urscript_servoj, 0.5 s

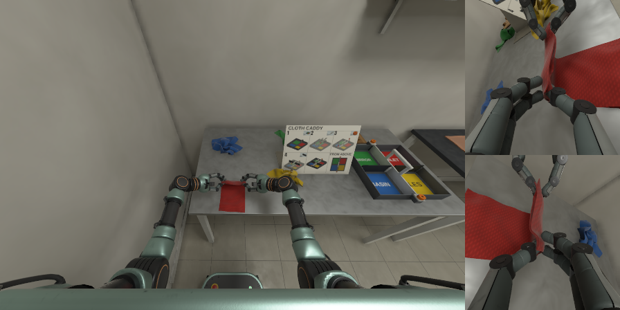R joints 8 -1 78 53 -62 -32, 563 -63 905, 44 71 -55, 79 0 62, 0, tips 0 -7 146, 12 6 148, -12 5 147. L joints 9 -2 76 53 -61 -35, 567 56 904, 43 -72 -54, -78 0 -63, 0, tips 0 9 147, 12 -8 148, -12 -4 147. Torso joints 851. Base. Head 0 49. Camera 131 0 1610, 66 0 -75, 0 -100 0
servoj([0.1471, -0.0194, 1.3543, 0.9187, -1.0734, -0.5654]) # right
rq_move(255) # right
set_thumb([0.000, -0.007, 0.146]) # right
set_index([0.012, 0.006, 0.148]) # right
set_middle([-0.012, 0.005, 0.147]) # right
servoj([0.1644, -0.0301, 1.3191, 0.9332, -1.0630, -0.6037]) # left
rq_move(255) # left
set_thumb([0.000, 0.009, 0.147]) # left
set_index([0.012, -0.008, 0.148]) # left
set_middle([-0.012, -0.004, 0.147]) # left
set_torso([0.851])
set_base([0.000, 0.000, 0.0000])
set_head([0.0002, 0.8487])

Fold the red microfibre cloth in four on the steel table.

servoj([-0.0375, -0.0314, 1.4151, 1.0480, -0.9319, -0.8298]) # right
set_thumb([0.000, 0.016, 0.133]) # right
set_index([0.012, -0.014, 0.138]) # right
set_middle([-0.012, -0.012, 0.139]) # right
servoj([-0.0049, -0.0214, 1.3675, 1.0800, -0.9339, -0.8632]) # left
set_thumb([0.000, -0.017, 0.133]) # left
set_index([0.012, 0.012, 0.138]) # left
set_middle([-0.012, 0.013, 0.138]) # left
